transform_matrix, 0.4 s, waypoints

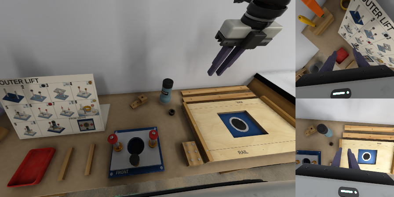R 465 -310 300, 21 -2 -98, -9 -100 0, 24. L 368 491 253, 9 12 -99, 80 -60 0, 66. Base. Head -6 47. Camera 149 -8 513, 68 -7 -73, -10 -99 0
right matrix: 0.974 -0.088 0.208 0.465 -0.087 -0.996 -0.016 -0.310 0.209 -0.003 -0.978 0.300; gripper: 0.024
left matrix: 0.591 0.801 0.089 0.368 0.793 -0.598 0.115 0.491 0.145 0.003 -0.989 0.253; gripper: 0.066
base: 0.000 0.000 0.000
head: -0.103 0.818

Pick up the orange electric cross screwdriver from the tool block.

right matrix: 0.974 -0.088 0.208 0.465 -0.087 -0.996 -0.017 -0.310 0.208 -0.002 -0.978 0.300
left matrix: 0.379 0.922 0.073 0.385 0.904 -0.386 0.184 0.593 0.198 -0.004 -0.980 0.266
